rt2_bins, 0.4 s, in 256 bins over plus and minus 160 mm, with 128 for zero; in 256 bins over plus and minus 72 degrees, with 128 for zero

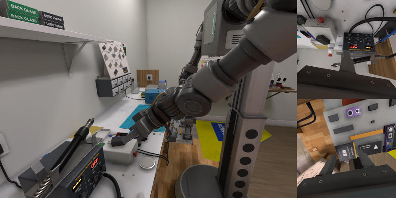R 215 46 47, 0 0 -100, -8 -100 0, 67. L 474 462 259, 75 -6 -66, 19 97 13, 0. Base. Camera 329 843 528, 16 -94 -30, -99 -16 -3

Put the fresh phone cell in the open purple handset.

0 128 128 120 128 128 128 99 128 128 128 128 128 128 254 128 128 128
